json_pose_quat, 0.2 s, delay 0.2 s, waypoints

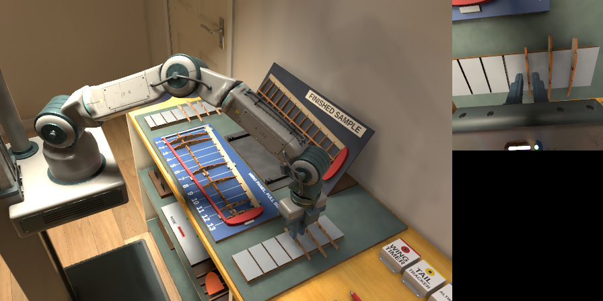R 515 -483 67, 1 0 -100, 100 0 1, 15. Base. Camera 66 -926 801, 37 69 -62, 89 -46 2
{"arm": {"position": [0.515, -0.483, 0.067], "rotation": [0.003, 0.705, 0.709, 0.002], "gripper": 0.015}, "base": [0.000, 0.000, 0.000]}

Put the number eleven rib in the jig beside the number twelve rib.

{"arm": {"position": [0.515, -0.482, 0.064], "rotation": [0.003, 0.700, 0.714, -0.003]}, "base": [0.000, 0.000, 0.001]}
